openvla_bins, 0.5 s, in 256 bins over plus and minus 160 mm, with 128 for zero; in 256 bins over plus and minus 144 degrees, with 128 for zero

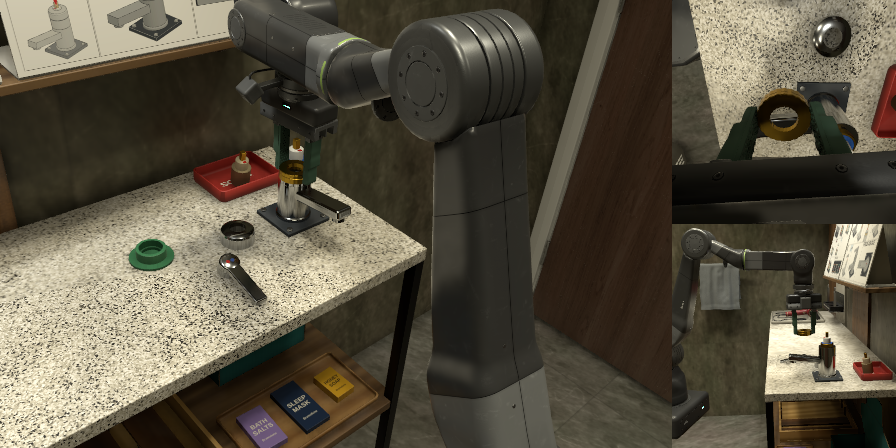R -60 -83 1014, -8 82 56, -73 -43 53, 48. Base. Camera 1471, 8 -82 -56

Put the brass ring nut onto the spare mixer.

129 71 157 131 99 109 88 128 128 128
